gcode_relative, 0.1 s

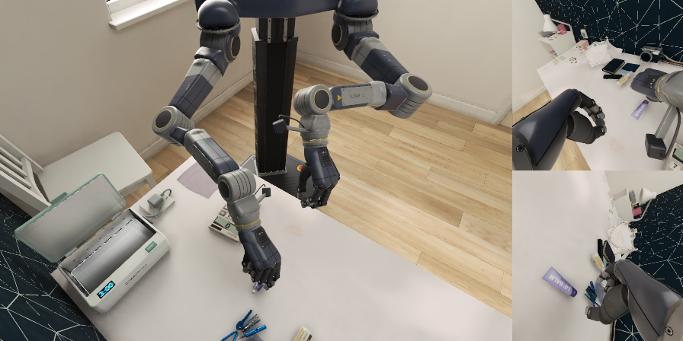R 704 -197 80, 34 -32 -88, 74 67 4, 32, tips 15 14 124, 15 79 125, 6 44 74, -10 40 66, -22 39 59. L 571 -54 189, 12 -29 -95, -93 -37 0, 10, tips 15 -34 125, 24 -58 126, 6 -60 125, -10 -41 63, -21 -40 57. Camera 928 -220 753, -64 8 -77, 15 99 -2

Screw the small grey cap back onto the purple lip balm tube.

T1 G91 G1 X0.6 Y0.1 Z-4.6 A-0.3 B-0.3 C0.6 S32.3
T2 G91 G1 X-0.3 Y-0.3 Z-0.1 A-0.2 B0.0 C0.1 S0.0
